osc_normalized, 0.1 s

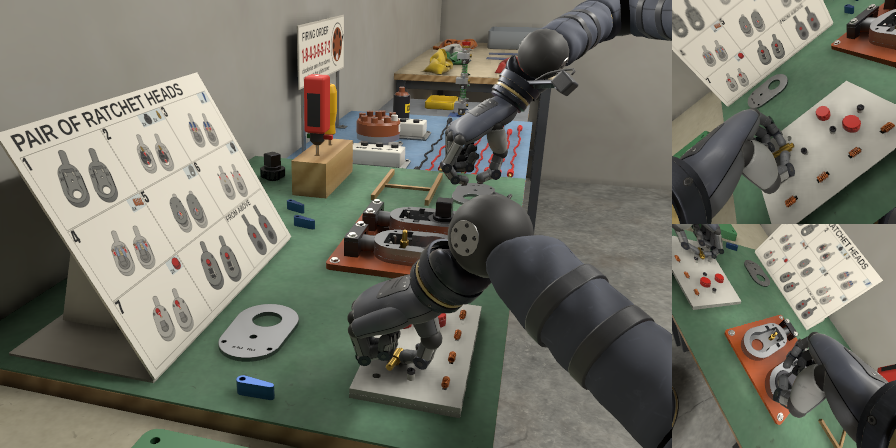R 430 -160 103, 0 0 -100, 85 53 0, 4, tips 17 33 106, 18 61 108, 7 43 74, -10 40 66, -21 39 59. L 451 215 11, -2 -16 -99, -99 13 0, 1, tips 18 -34 106, 19 -57 107, 6 -43 69, -10 -41 61, -21 -40 55. Base. Camera 303 824 422, 31 -88 -37, -94 -33 0

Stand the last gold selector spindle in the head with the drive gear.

[0.000, 0.000, 0.000, 0.000, 0.000, 0.000, 0.91, 0.000, 0.000, 0.000, 0.000, 0.000, 0.000, 0.000, 0.000, 0.000, 0.000, 0.000, 0.000, 0.000, 0.000, 0.000, 0.006, -0.003, 0.005, 0.001, 0.001, -0.078, 1.00, 0.000, 0.000, 0.000, 0.000, 0.000, 0.000, 0.000, 0.000, 0.000, 0.000, 0.000, 0.000, 0.000, 0.000, 0.000, 0.000, 0.000, 0.000]
